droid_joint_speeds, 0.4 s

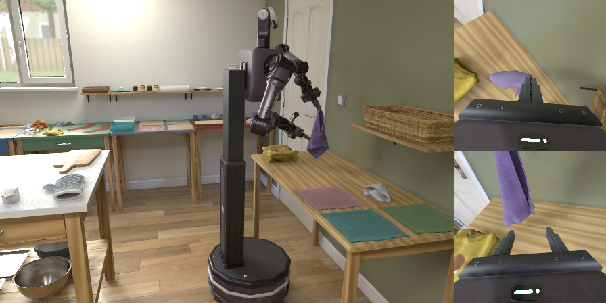R joints -26 17 -58 116 46 -19 -10, 338 22 216, 83 25 -50, 29 -96 0, 65. L joints 110 35 -113 130 -73 -33 47, 465 111 381, 61 -1 -79, 54 -72 43, 1. Torso joints 931. Base. Camera -556 -1789 676, 22 94 -27, 97 -23 0

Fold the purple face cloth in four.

[0.00, 0.00, 0.00, 0.00, 0.00, 0.00, 0.00, 0.41, 0.00, 0.00, 0.00, 0.00, 0.00, 0.00, 0.00, 1.00, 0.000, 0.000, 0.000, 0.000]
